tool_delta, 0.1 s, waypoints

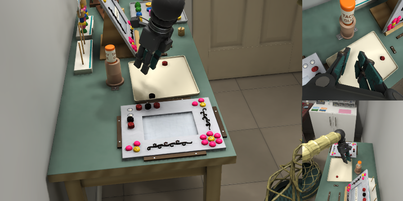R -54 602 1034, -32 91 27, 66 0 76, 25. Camera 1510, -4 58 81, 100 6 0

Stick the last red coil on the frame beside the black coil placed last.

R529588524500500497499
